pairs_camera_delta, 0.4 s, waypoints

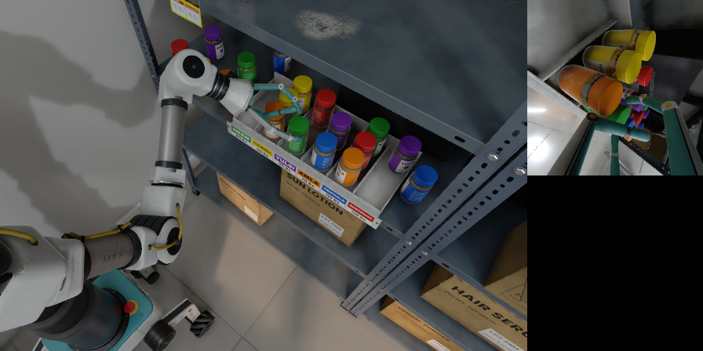R 74 -135 895, 81 29 51, 57 -20 -80, 82, tips 0 54 154, 25 14 199, -53 30 200. Base. Camera 1573, 0 -52 -85

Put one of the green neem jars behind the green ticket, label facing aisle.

position x=+0 y=+0 z=+0 grip=-16 thumb thumb_x=+0 thumb_y=+0 thumb_z=+0 index index_x=-9 index_y=-5 index_z=+0 middle middle_x=+16 middle_y=-8 middle_z=+0 | base forward=+0 left=+0 turn_left=+0.0
